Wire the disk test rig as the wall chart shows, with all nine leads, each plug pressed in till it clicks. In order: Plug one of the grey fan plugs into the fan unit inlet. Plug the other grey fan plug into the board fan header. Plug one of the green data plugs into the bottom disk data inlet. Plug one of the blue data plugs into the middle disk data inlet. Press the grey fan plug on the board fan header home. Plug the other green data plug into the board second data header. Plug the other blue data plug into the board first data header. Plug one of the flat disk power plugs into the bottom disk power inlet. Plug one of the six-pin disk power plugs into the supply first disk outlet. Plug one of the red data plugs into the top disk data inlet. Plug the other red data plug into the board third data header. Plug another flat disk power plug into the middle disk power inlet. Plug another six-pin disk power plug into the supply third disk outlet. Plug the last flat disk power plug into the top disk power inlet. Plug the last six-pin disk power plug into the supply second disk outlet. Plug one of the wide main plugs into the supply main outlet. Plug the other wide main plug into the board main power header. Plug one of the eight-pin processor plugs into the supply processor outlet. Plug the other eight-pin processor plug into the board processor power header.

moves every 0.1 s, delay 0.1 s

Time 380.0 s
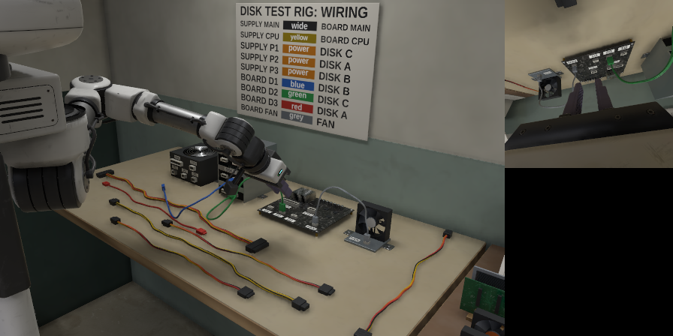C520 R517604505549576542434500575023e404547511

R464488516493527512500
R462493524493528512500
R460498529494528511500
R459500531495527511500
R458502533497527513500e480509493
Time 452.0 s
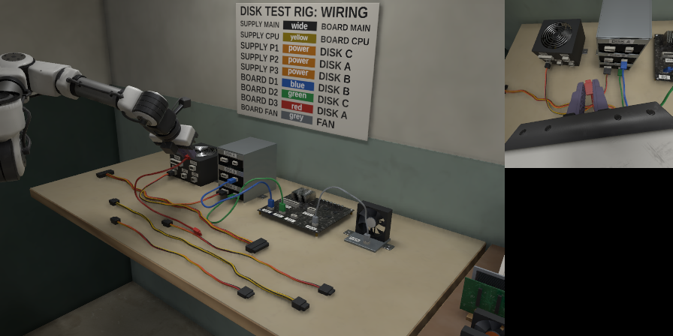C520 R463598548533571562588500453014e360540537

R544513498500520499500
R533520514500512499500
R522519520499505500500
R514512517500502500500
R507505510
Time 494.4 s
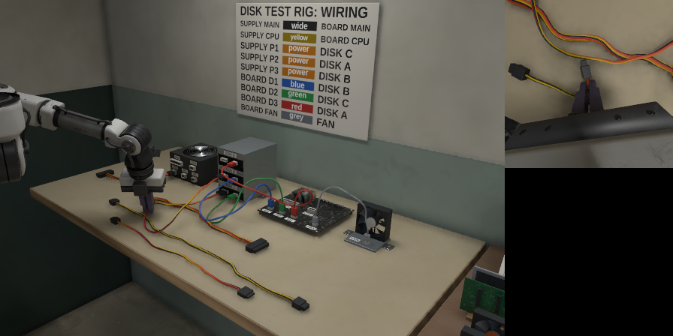C520 R428635539501597526600500495004e340556534

hold
R501500500
R501489498
R500475494
R499459490500499500500
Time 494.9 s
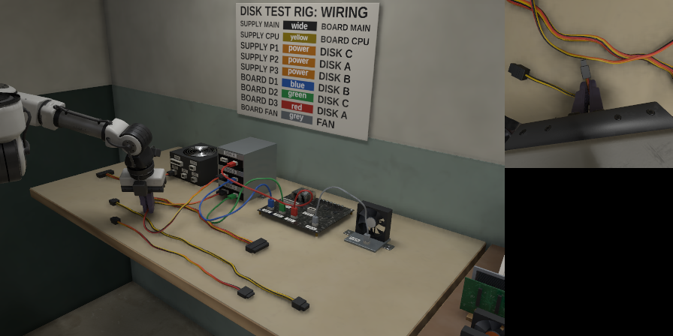C520 R429632539501597526600500495004e340554533

R498450488500498500500
R496446492500492500500e497468491
R491450499499485500500
R481469516499477501500
R472490533499472500500
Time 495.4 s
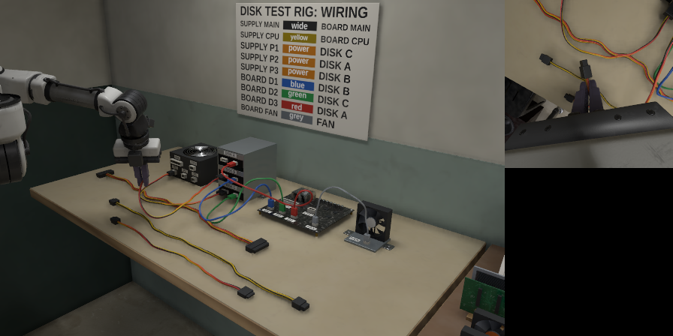C520 R426608536498597526600499509004e337542529

R466507544500470500500e484503491
R465511547500471500500e485504492
R464512547501472501500e489504494
R465511547501471500500e491506496
R465511547501471500500e494507498
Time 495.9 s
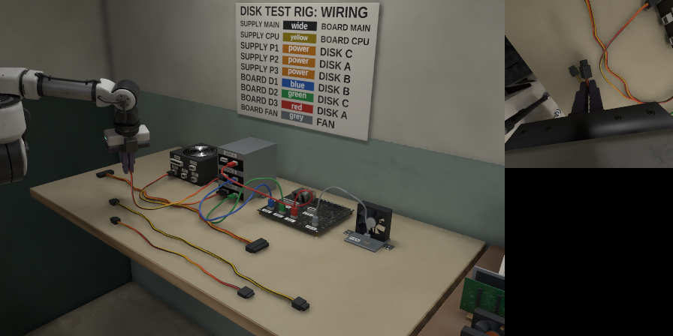C520 R410612558486597521583500556004e330544526

R466512546500471500500e498509501
R468519542500471500500e502512504
R472526537500472500500
R482536524501480500500
R492541511501489500500
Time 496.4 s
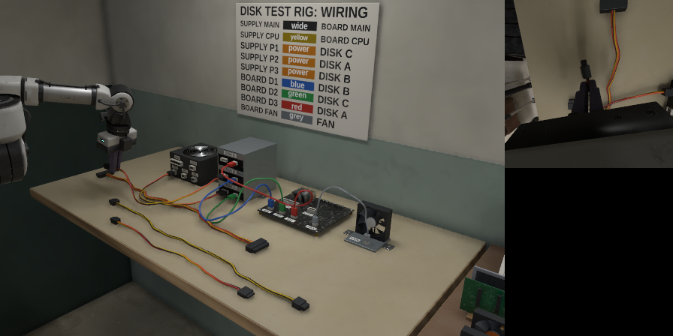C520 R394621579477597511546501589004e330551527

R499537502501496500500
R500526501e504511504
R501514500500500500500
hold
hold
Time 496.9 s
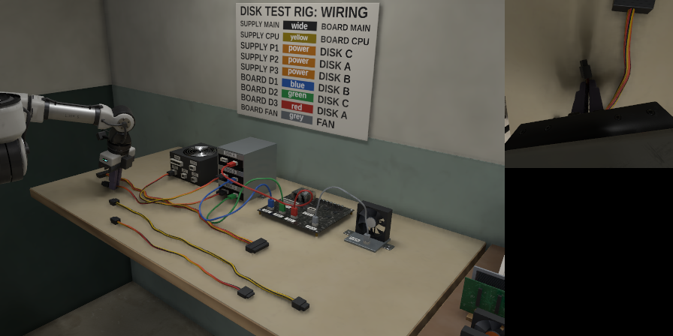C520 R393635580476597510540500591004e331557529

hold
hold
R500500500500500500518
hold
hold
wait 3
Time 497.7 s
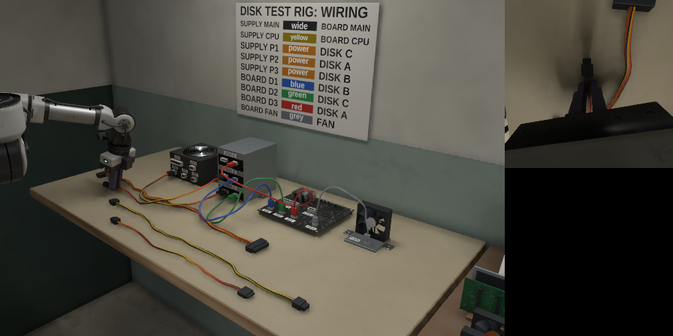C520 R393635580477597510541500591022e331557529

hold
hold
hold
hold
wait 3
R500489500500500500503
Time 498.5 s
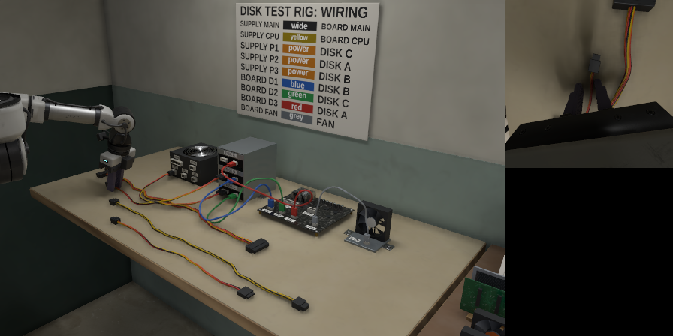C520 R393635580477597510541500591022e331557529

R500477500500500501500
R500466500502503504500
R500464499504507507500
R502472499507512513500e511472501
R502484499510516518500e518472504
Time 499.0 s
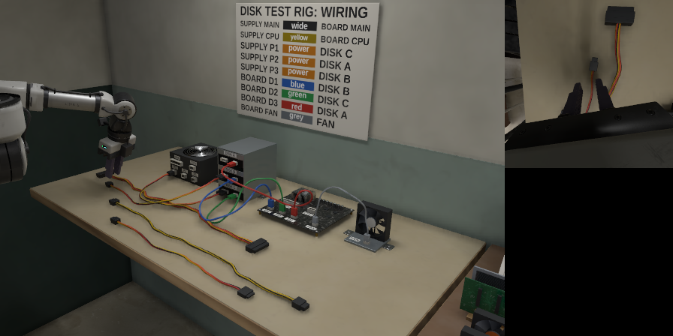C520 R393621580469593518548499588025e333548528

R503493499512518520500
R503497499513518519500
R502503499513517516500
R502509499512514513500
R501514499508509508500
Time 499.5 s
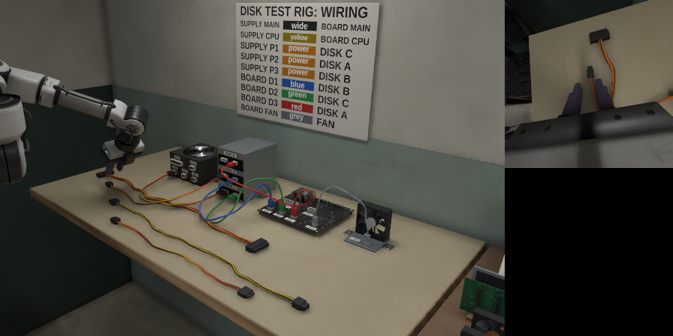C520 R395620579453574548572500570025e341540531

R501515499504504504500
R500511500
hold
hold
hold
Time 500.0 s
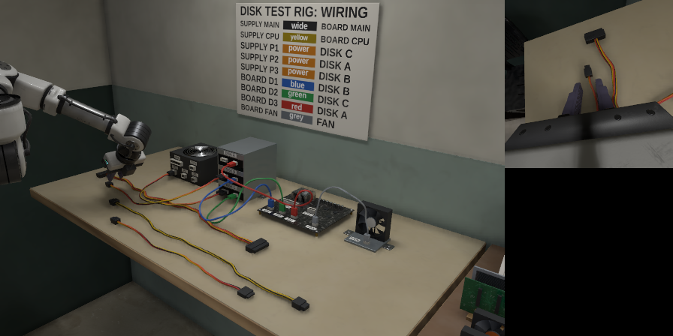C520 R395625579453571552574500567025e343542532

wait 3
R494504505
R489509511
R484514516
R485516517500501500500
R487516514
